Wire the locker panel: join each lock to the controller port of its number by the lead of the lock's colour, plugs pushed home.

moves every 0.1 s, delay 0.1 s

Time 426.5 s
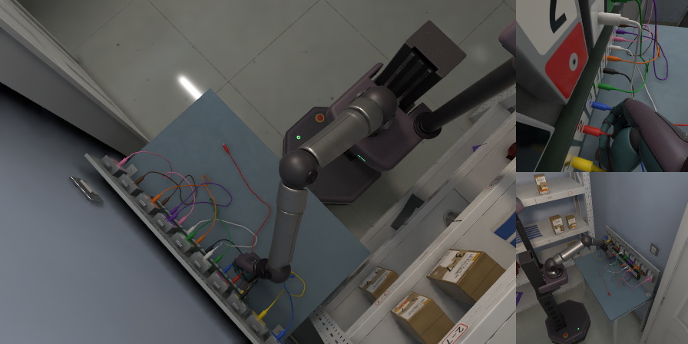C581 R486857214480581445440534572000t516540603i519554609m507545563r490542556l478541551e527753292

Rt503509496
R497497500t503506498i502491494m500499502r500500502l500499501
R501497504t502498501i500501497m500498507r500499504l501499503
R503494506t502492503i499508499m500499507r500498508l501497506
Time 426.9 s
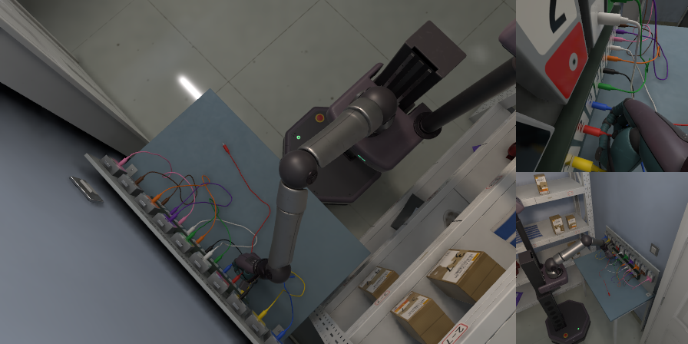C581 R486857214480581444439534572000t516539604i519555609m507544565r490542558l478541552e527753293

R505491509t502491503i499509499r500499505l501499505
R513486517500499500500t501492503i499509500m500500502l500499503
R523481526499497501500t500497501i499507500m500500502r500500502l500500502
R535478536497491503500m500500504
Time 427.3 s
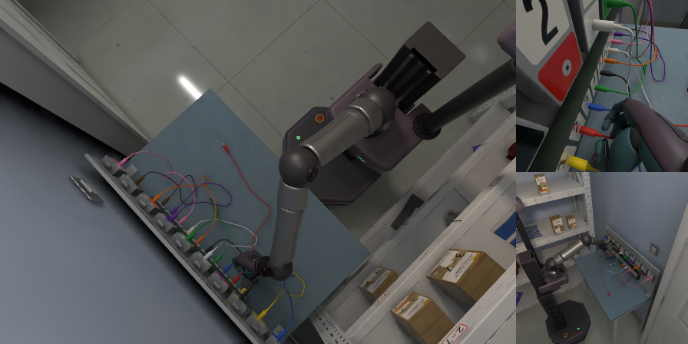C581 R489854218480580444438534571009t518530607i518565607m507543571r490541563l478539557e528747295

R545477545495484505500i500499500r500500502l500500502
R546481553493478507500r500500502
R544485557491474508500l500500502
R535489563490475508500i500499500r500499501
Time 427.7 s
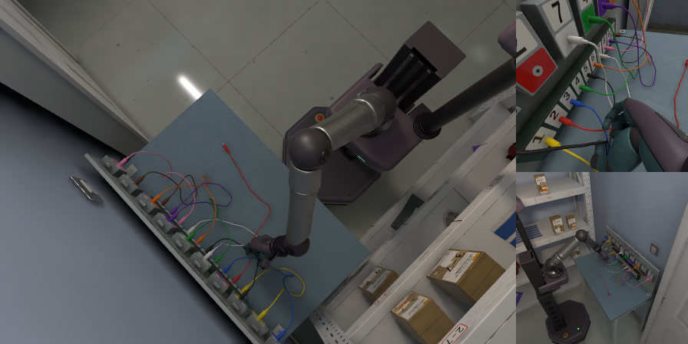C581 R502847232486575435423533555009t517530607i518564608m507544574r490541566l478539559e533731305

R522492570489480510500
R507493575489488511500l501500500
R493494574490498511500
R483494570492509511500
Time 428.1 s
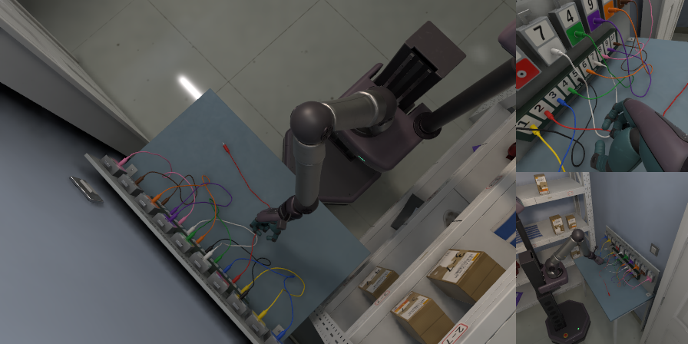C581 R506845254489566426412528539008t517530607i518564608m507544574r490540566l479539560e531725319

R477497568496520510500
R474500567501532508500e492506505
R472504566506544505500e497507491
R473507563509552501500e498509483
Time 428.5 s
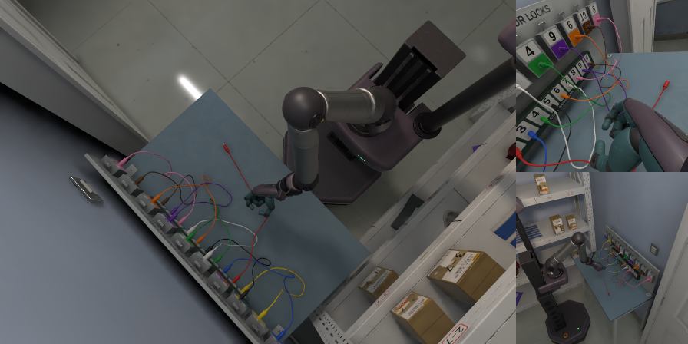C581 R497844274463563432424522561008t517530607i518564608m507544574r490540566l479539560e528727324

R476511557511557497500e496513480
R480513552512559494500e491517483
R482515547511560490500e485523490
R483517545509560488500e478528498
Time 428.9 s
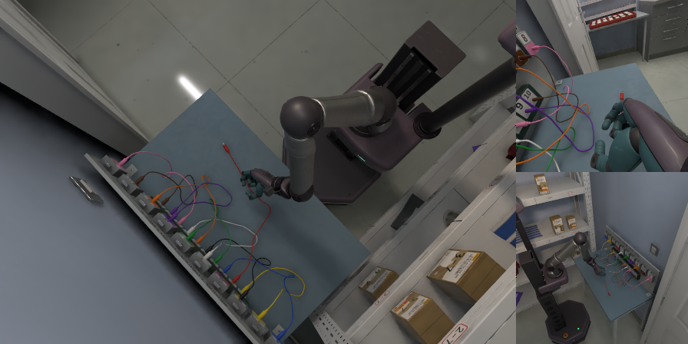C581 R488848293435570472473514595008t517530607i518564608m507544574r490540566l479539560e526731319

R483518543506561486500
R482519543503561485500
R480519544501561485500
R477522547500559486500
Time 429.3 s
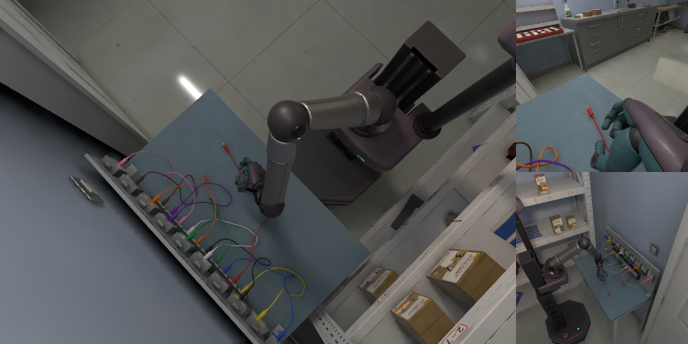C581 R482854309443580517538508592008t517530607i518564608m507544574r490540566l479539560e517741322

R475527550499555488500
R477532547500546490500
R483534536500532494500
R490530523500519497500
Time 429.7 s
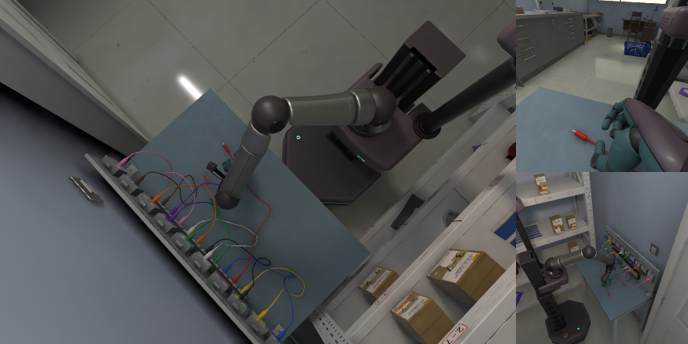C581 R476863324468585541580501560008t517530607i518564608m507544574r490540566l479539560e508756330

R496520511
hold
R500504502500501500500
hold
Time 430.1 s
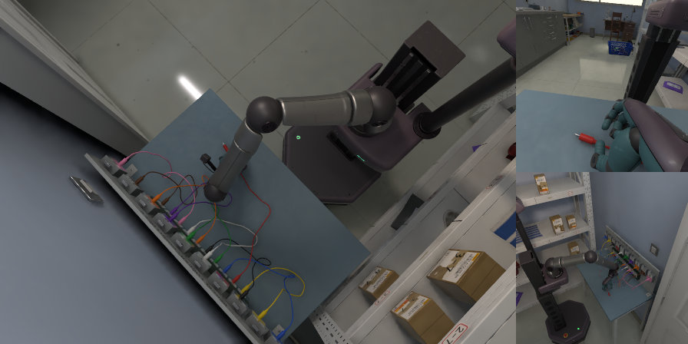C581 R474868326472586544585500553008t517530607i518564608m507544574r490540566l479539560e506761331

hold
hold
R498504505
R495510510500501500500
R493516513500502500500
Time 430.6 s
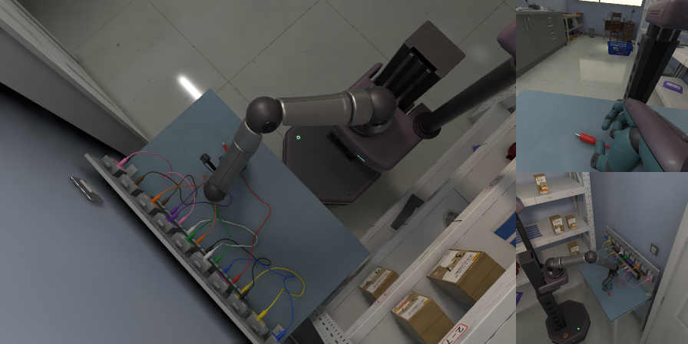C581 R474869327473586544585500553008t517530607i518564608m507544574r490540566l479539560e506762331

R493519512
R495519509
R498516505
R500511503
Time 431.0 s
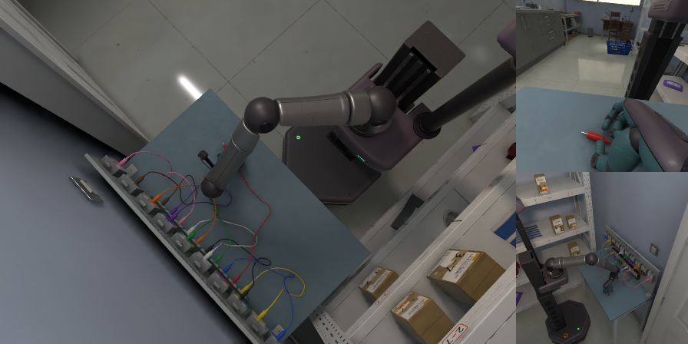C581 R472875330474586544586500552008t517530607i518564608m507544574r490540566l479539560e504767332

hold
hold
hold
hold
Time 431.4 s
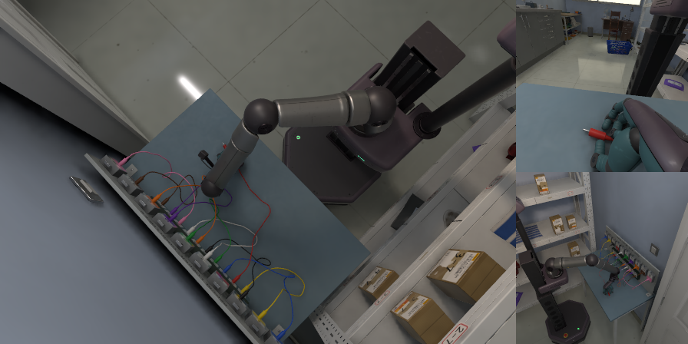C581 R472877331473586544585500552008t518530607i518564608m507544574r490540566l479539560e504768332

Rt500505500i501495501
R500501501i501495500
Ri501495500
Ri500495500
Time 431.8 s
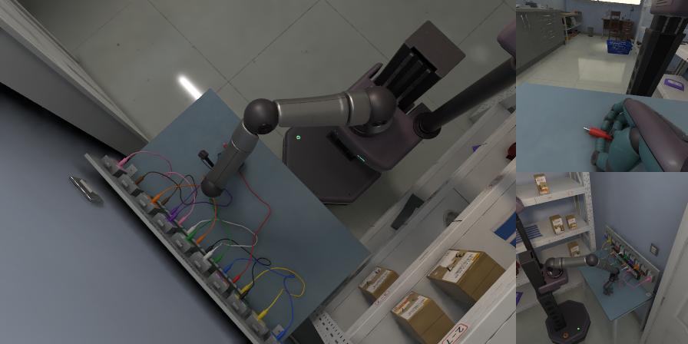C581 R472877331473586544585500552002t518534606i519560608m507544574r490540566l479539560e504769332

Rt500499499i500497499
R501499500t500505497i501493496m500500498r500500498l500500498
R501489498500499500500t501511494i502488493m500500497r500500497l500500497
R502475494500496500500t501510495i502490495m500500497r500500497l501500497
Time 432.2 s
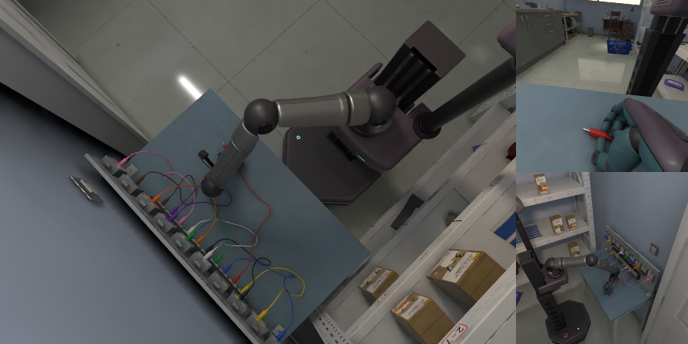C581 R472877331473586544585500552001t518535606i519557607m507544572r490540564l479539558e504768332

R505457484499489501500t500506498i501494498m500500497r500500497l501501497
R508446472499481501500t500504498i501495498m500500497r500500497
R510440459499472501500m500500497r500500497l500500498
R512440449499466501500m500500497r500500497l500500498
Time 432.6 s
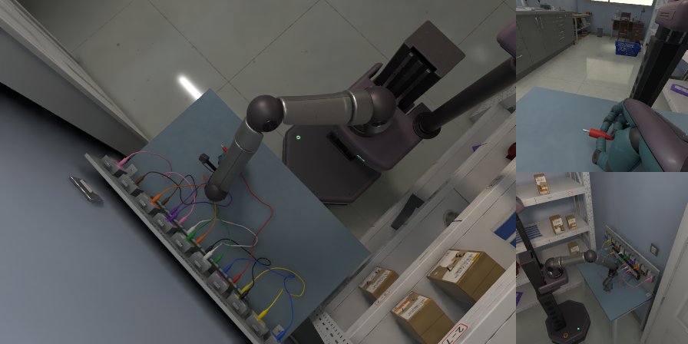C581 R473862324466586538576501565001t517534606i519557608m507544568r490540561l479540555e508755330

R514444441498463501500m500500497l500500498
R515449436498462501500m500500497r500501497l500501498
R515454432498462501500
R515458430498462501500m500501497l500501498
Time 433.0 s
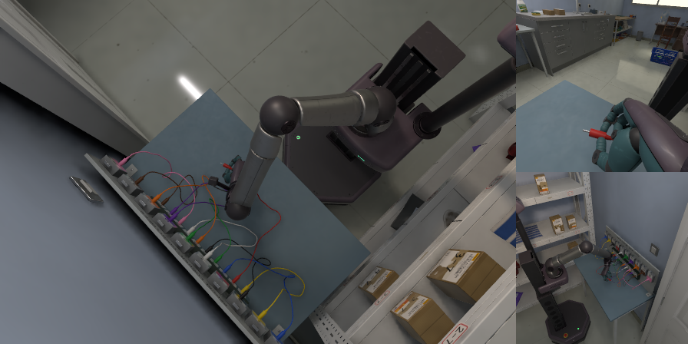C581 R476846304453586520544503590001t517534606i519557608m507544565r490541558l479541553e517740323

R515460428498462501500
R515461428498461501500r500501499l500501499
R515463427498461500500
R515465426498461500500e518484489
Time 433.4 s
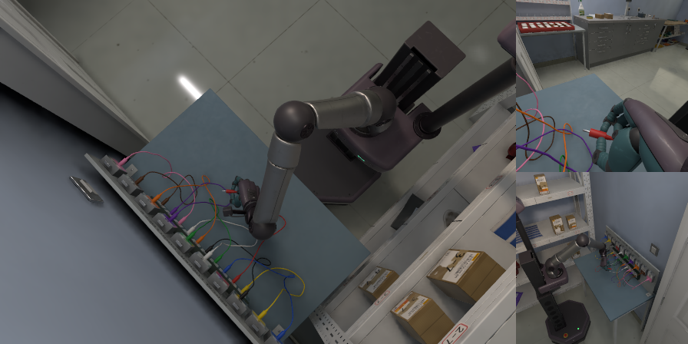C581 R480834281449586498505506600001t517534606i519557608m507545563r490541557l478542551e525732318

R515471424497461499500r499501499
R514477423497461499500
R513485422497462499500t501506497i501493496r499502499
R511490421498463500500t501507497i501492496
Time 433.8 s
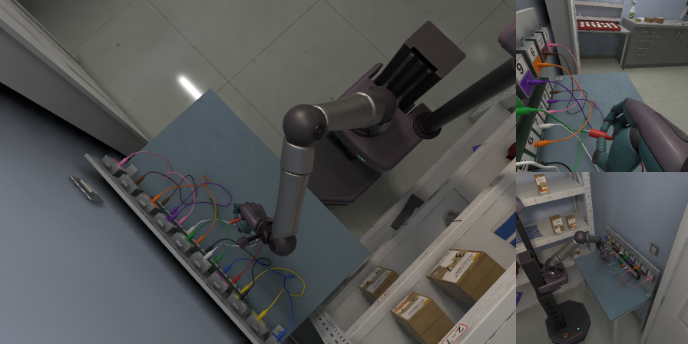C581 R485826256456586475464508593001t517534606i518557608m507545563r490542556l478542551e529730314

R505496422498466500500t501508496i502491495r500501500
R496499426498471500500t501510495
R487502439499480499500t501511495i502490494
R481502455499488500500t502512494i502489493
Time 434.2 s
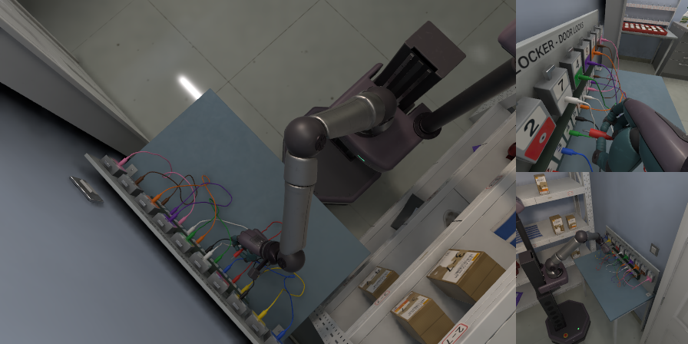C581 R485826232467586461436510576001t517535606i519557608m507545563r490543556l478542551e529734307

R484502474i502488493
R490501488
Rt501509496i501491495
Rt500506497i498494497
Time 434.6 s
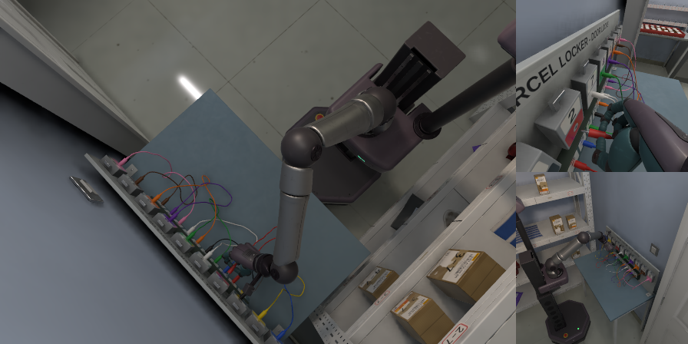C581 R482826225469586460432510573001t518534606i522557608m507545563r490543556l478542551e528738304

Rt501506497
hold
hold
hold
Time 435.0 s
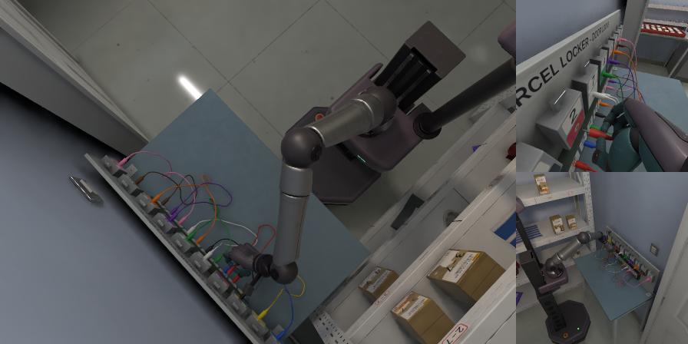C581 R481826224469586459432510573001t518534606i518557608m507545563r490543556l478542551e528739304

hold
R500499501
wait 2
R498499500500502499500
R497499498501503498500
R496499497501503498500
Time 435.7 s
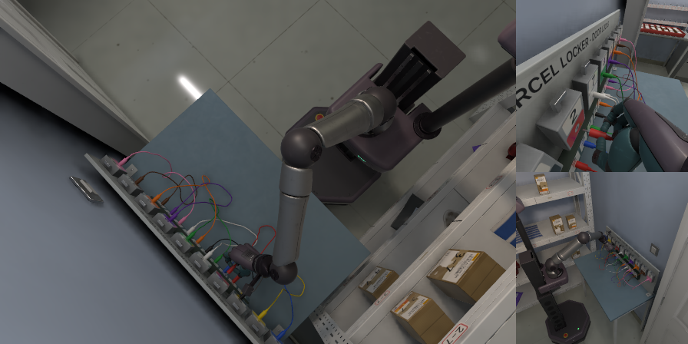C581 R481826224469586460434510574001t518534606i518557608m507545563r490543556l478542551e528739303

R495500496
R495500496
R495500496
R495499496
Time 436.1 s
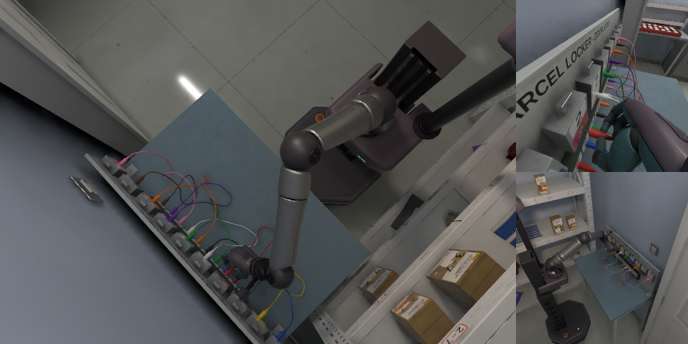C581 R479826223469587461435511575001t518534606i518557608m507545563r490543556l478542551e527741302

R495498496
R496498497
hold
Rt502508497i502492496
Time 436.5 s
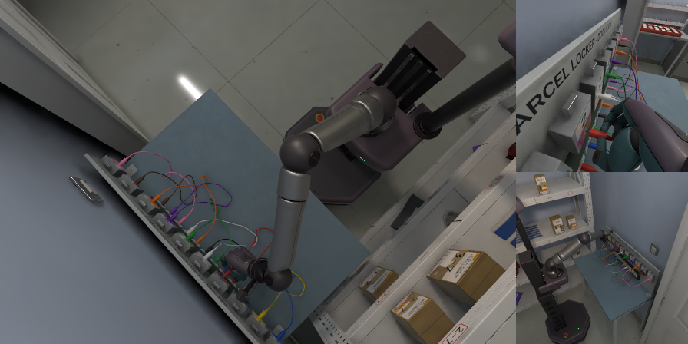C581 R478826221469587461435510575001t517535606i518557608m507545563r490543556l478542551e527742301

Rt502509496i502491495
Rt502510495i502490494
Rt502511495i502489494
Rt502515492i502485491
